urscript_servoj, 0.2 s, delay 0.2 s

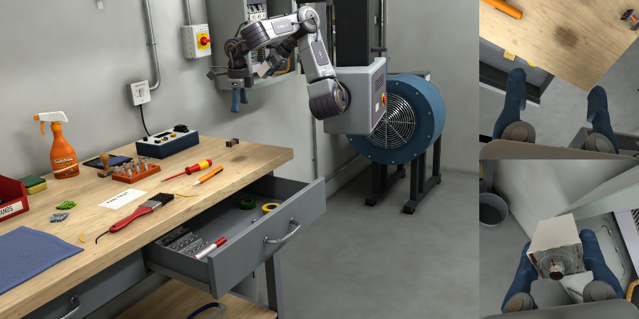R joints 148 59 69 113 74 -2 77, 446 -278 363, 74 5 -68, 64 -40 66, 46. L joints 163 -18 -65 112 -73 -58 -169, 289 331 350, 11 -8 -99, 10 -99 9, 72. Torso joints 405. Base. Camera -362 1609 666, 44 -84 -33, -90 -43 -9
servoj([2.5797, 1.0266, 1.2001, 1.9736, 1.2932, -0.0351, 1.3415]) # right
rq_move(93) # right
servoj([2.8482, -0.3158, -1.1364, 1.9469, -1.2717, -1.0145, -2.9530]) # left
rq_move(0) # left
set_torso([0.405])
set_base([0.000, 0.000, 0.0000])

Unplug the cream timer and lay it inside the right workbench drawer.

servoj([2.4465, 0.7436, 1.2073, 1.7321, 1.1779, -0.3491, 1.5311]) # right
rq_move(125) # right
servoj([2.8465, -0.3156, -1.1373, 1.9489, -1.2707, -1.0124, -2.9558]) # left
set_torso([0.406])
set_base([0.000, 0.000, -0.0005])
